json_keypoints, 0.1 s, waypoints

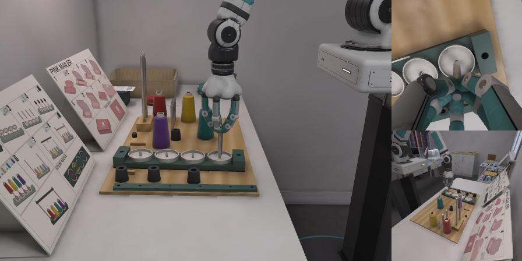R 482 106 128, 0 -1 -100, -25 97 -1, 8, tips 0 -11 147, 11 -3 147, 7 10 147, -7 10 147, -12 -3 147. Base. Camera 562 1058 471, -1 -94 -35, -100 1 1
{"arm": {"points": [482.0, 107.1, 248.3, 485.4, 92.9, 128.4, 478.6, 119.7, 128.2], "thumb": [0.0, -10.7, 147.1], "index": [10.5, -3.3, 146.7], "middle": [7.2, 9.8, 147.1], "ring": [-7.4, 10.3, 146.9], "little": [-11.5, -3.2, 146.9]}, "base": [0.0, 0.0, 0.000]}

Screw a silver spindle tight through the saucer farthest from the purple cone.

{"arm": {"points": [482.9, 105.8, 241.8, 484.6, 96.0, 121.8, 479.9, 115.4, 121.8], "thumb": [0.0, 0.9, 140.5], "index": [-3.8, 1.4, 138.0], "middle": [-2.8, -4.3, 136.3], "ring": [2.6, -2.8, 137.4], "little": [4.5, 2.5, 136.9]}, "base": [0.2, -0.4, 0.000]}
